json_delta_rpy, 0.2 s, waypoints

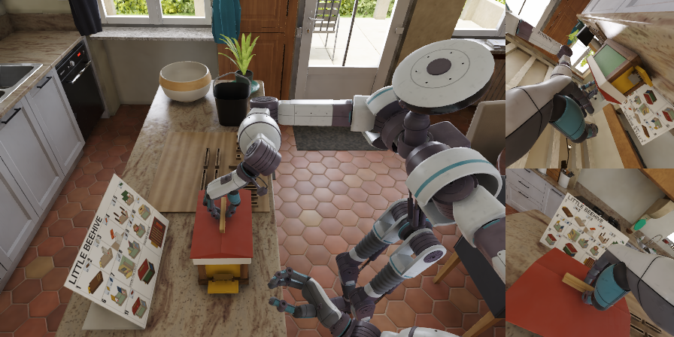R 700 62 1176, 4 -2 -100, 99 -13 4, 15, tips 21 38 153, 30 73 155, 6 74 154. L 576 343 1152, 96 -13 24, 15 99 -7, 26, tips 21 -35 153, 29 -81 154, 6 -81 155. Base. Camera 712 767 1986, -12 -74 -66, -99 14 2

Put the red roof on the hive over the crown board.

{"right": {"position": {"x": 0.0, "y": 0.0, "z": 4.0}, "grip": 0.26, "thumb": {"thumb_x": 0.0, "thumb_y": -8.0, "thumb_z": 0.0}, "index": {"index_x": 0.0, "index_y": 12.0, "index_z": -1.0}, "middle": {"middle_x": 0.0, "middle_y": 9.0, "middle_z": 0.0}}, "left": {"position": {"x": -0.1, "y": 0.0, "z": 0.4}, "thumb": {"thumb_x": 0.0, "thumb_y": 0.8, "thumb_z": 0.7}, "index": {"index_x": 0.0, "index_y": 0.8, "index_z": -0.1}, "middle": {"middle_x": 0.0, "middle_y": 0.2, "middle_z": 0.0}}}
